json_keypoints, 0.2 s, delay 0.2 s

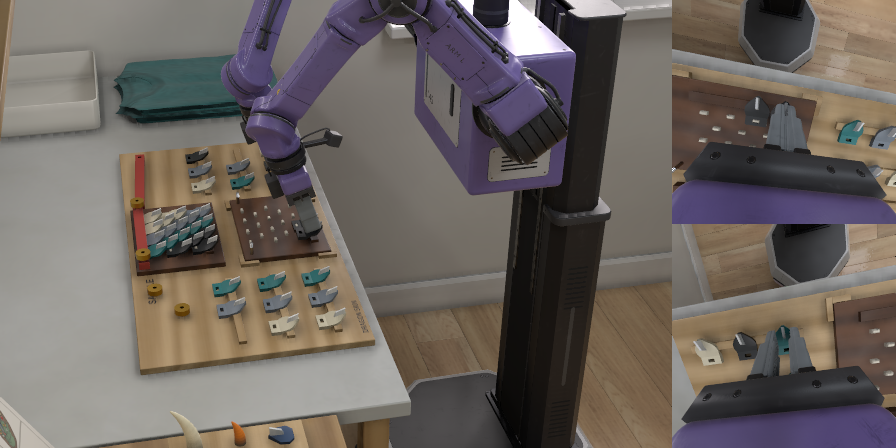R 384 -179 42, -29 0 -96, 1 100 0, 19. L 377 57 53, -29 0 -96, 1 100 0, 2. Base. Camera 707 1709 1044, -19 -84 -51, -98 22 0
{"right": {"points": [418.8, -178.5, 156.5, 383.6, -197.9, 41.8, 384.0, -159.4, 41.7]}, "left": {"points": [412.1, 56.3, 167.3, 377.1, 68.0, 52.5, 376.8, 45.6, 52.5]}, "base": [0.0, 0.0, 0.000]}

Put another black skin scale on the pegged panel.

{"right": {"points": [419.0, -178.6, 150.9, 383.9, -198.0, 36.2, 384.2, -159.5, 36.1]}, "left": {"points": [412.1, 56.2, 160.3, 377.1, 66.6, 45.6, 376.9, 46.6, 45.6]}}
